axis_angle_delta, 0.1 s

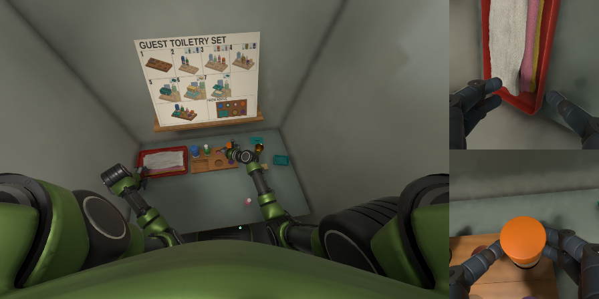R 586 -32 882, 72 10 -68, 14 -99 1, 41, tips 0 -29 145, 12 29 147, -12 28 146. L 381 442 923, 60 9 -80, -79 -12 -60, 53, tips 0 36 146, 12 -34 147, -12 -34 147. Base. Head 0 60. Camera 99 1 1711, 50 0 -87, 0 -100 0

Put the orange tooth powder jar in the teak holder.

right position: 0.0 0.0 -0.4; rotation: -0.99 0.11 0.00 0.5; gripper: 2.6; thumb: 0.0 1.0 -0.2; index: 0.0 -0.9 -0.2; middle: 0.0 -0.8 -0.2
left position: 0.0 0.0 0.0; gripper: 5.3; thumb: 0.0 -0.1 0.0; index: 0.0 0.0 0.0; middle: 0.0 0.0 0.0
base: 0.0 0.0 0.0
head: 0.1 0.0
